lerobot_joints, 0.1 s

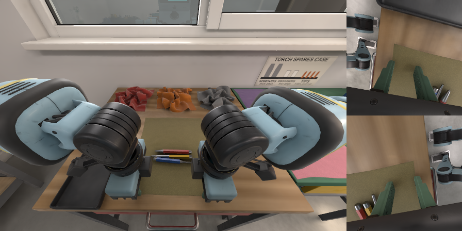R joints 129 30 -86 132 95 -92 13, 360 -85 799, 0 0 -100, -100 1 0, 37. L joints 138 31 -95 132 97 -85 9, 365 93 801, 0 0 -100, 100 -1 0, 36. Torso joints 243. Base. Head 0 42. Camera 246 0 1149, 74 0 -67, 0 -100 0
{"right_j1.pos": 128.7, "right_j2.pos": 29.9, "right_j3.pos": -86.2, "right_j4.pos": 131.9, "right_j5.pos": 94.5, "right_j6.pos": -92.2, "right_j7.pos": 12.8, "right_grip.pos": 34, "left_j1.pos": 137.8, "left_j2.pos": 31.2, "left_j3.pos": -94.7, "left_j4.pos": 131.8, "left_j5.pos": 97.5, "left_j6.pos": -84.7, "left_j7.pos": 9.5, "left_grip.pos": 33, "t1.pos": 243.4, "forward.pos": 0.0, "left.pos": 0.0, "turn_left.pos": 0.0, "pan.pos": -0.1, "tilt.pos": 42.0}

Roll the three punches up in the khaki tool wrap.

{"right_j1.pos": 128.1, "right_j2.pos": 30.0, "right_j3.pos": -86.8, "right_j4.pos": 131.9, "right_j5.pos": 93.6, "right_j6.pos": -91.8, "right_j7.pos": 12.8, "right_grip.pos": 34, "left_j1.pos": 138.1, "left_j2.pos": 31.1, "left_j3.pos": -96.3, "left_j4.pos": 131.9, "left_j5.pos": 96.8, "left_j6.pos": -83.4, "left_j7.pos": 9.4, "left_grip.pos": 33, "t1.pos": 244.4, "forward.pos": 0.0, "left.pos": 0.0, "turn_left.pos": 0.0, "pan.pos": -0.1, "tilt.pos": 42.0}
